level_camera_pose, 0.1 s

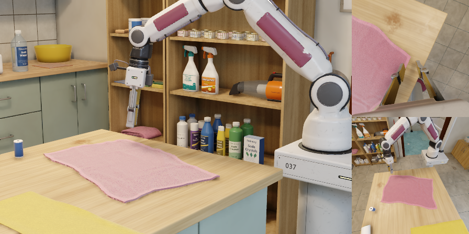R -145 401 1744, -13 99 -2, 11 4 99, 36. Camera 1331, 0 22 98, 100 0 0
R464600686487599498511504599036

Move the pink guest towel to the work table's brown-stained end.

R458602686484599498516504599036
